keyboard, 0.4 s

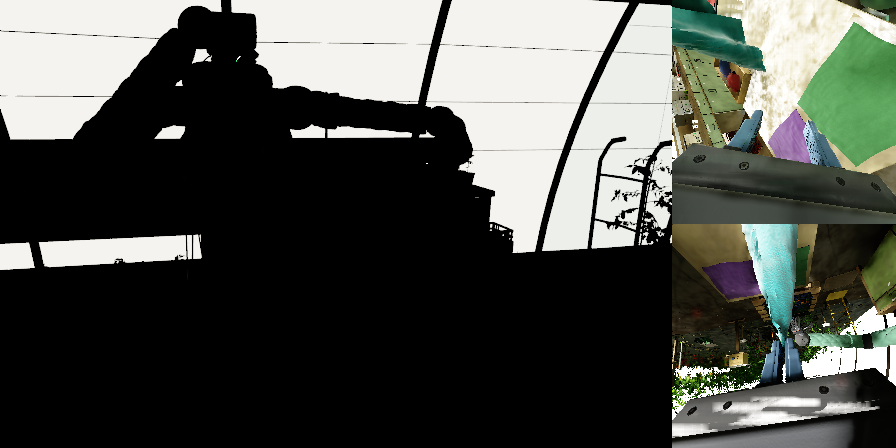R -148 -44 1137, 73 65 21, -28 0 96, 5. L 216 245 1256, -59 71 -38, 60 70 38, 58. Base. Camera 1282, 0 23 97, 100 -1 0

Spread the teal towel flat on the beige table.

R> a37 r2 w6 e2 l1 z2
